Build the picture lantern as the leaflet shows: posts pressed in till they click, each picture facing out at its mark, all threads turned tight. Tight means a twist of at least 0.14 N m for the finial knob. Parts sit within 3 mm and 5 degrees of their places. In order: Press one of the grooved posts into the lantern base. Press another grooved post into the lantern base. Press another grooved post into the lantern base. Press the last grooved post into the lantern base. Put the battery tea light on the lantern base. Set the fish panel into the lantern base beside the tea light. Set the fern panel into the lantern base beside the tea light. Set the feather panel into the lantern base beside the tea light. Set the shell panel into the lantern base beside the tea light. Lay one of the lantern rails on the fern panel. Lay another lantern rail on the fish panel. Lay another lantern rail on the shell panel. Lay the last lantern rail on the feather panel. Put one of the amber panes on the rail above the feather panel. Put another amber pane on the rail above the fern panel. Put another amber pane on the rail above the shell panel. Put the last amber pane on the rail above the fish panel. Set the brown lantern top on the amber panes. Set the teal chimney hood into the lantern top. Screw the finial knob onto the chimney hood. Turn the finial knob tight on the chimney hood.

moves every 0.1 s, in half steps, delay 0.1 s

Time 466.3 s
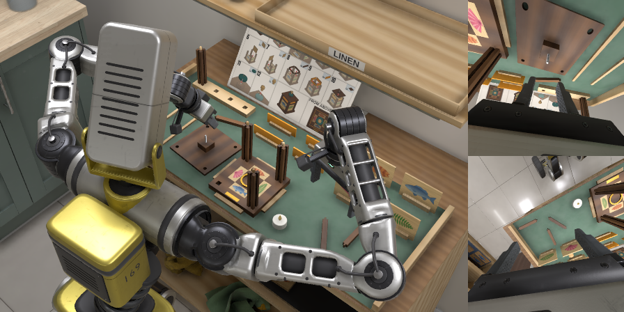C547 R553748451500600500443500582110e563725387 L480786554533587537425500566042e392726546

L473502622
L473500622
L473502620
L474502618
L476500604503500499500
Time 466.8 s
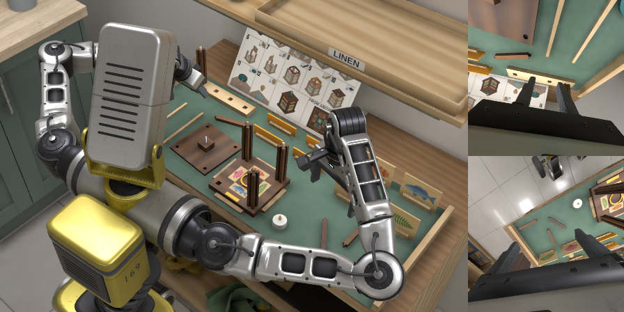C547 R553748451500600500443500582110e563725387 L472787587533587537424501566042e386729546

L479500588
L486500563
L493500540
L498500520
hold
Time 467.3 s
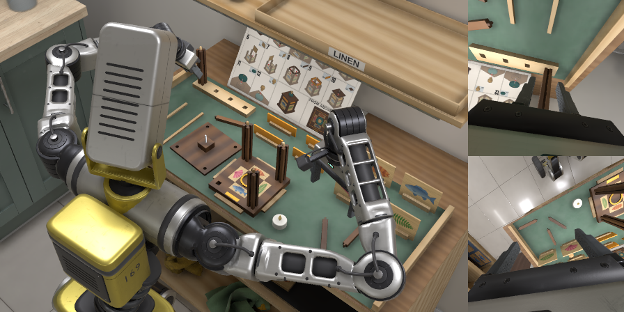C547 R553748451500600500443500582110e563725387 L467787608533587537424501566042e390732547

hold
hold
hold
L511506512
L522514524500498500500e542502507
L529516533
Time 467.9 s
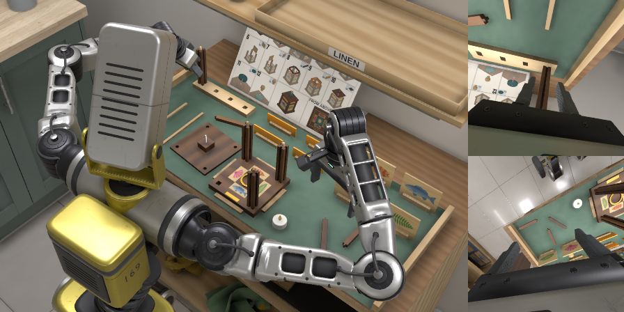C547 R553748451500600500443500582110e563725387 L468787610533586538424500565042e392733547

L530512535
L526510530
L518506521502500501488
L511502512
L503500503500500500500
